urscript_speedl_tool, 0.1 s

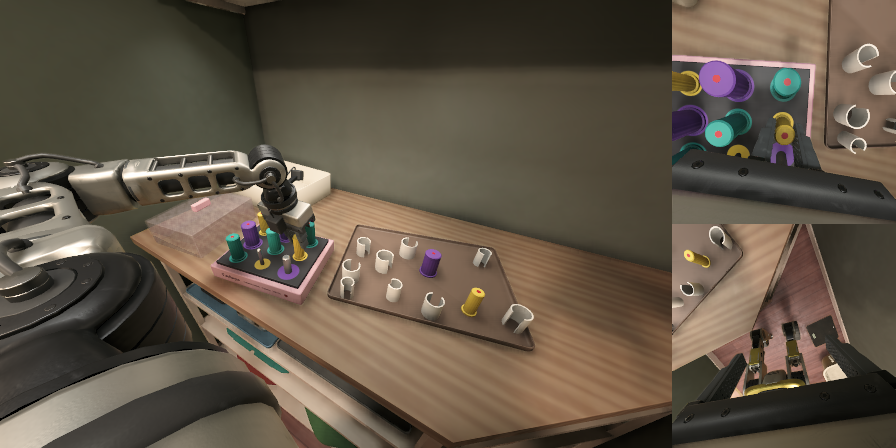R 283 165 23, 0 100 0, 72 0 -70, 110. L -92 337 430, 14 97 22, 86 0 -51, 24. Base. Head 44 34. Camera 435, 0 56 83, 100 0 0

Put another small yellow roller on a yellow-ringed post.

speedl(in_tool([0.000, 0.000, 0.000, 0.00, 0.00, 0.00]), a=5) # right
rq_move(0) # right
speedl(in_tool([0.000, 0.000, 0.000, 0.00, 0.00, 0.00]), a=5) # left
rq_move(177) # left
set_base([0.000, 0.000, 0.00])
set_head([0.00, 0.00])
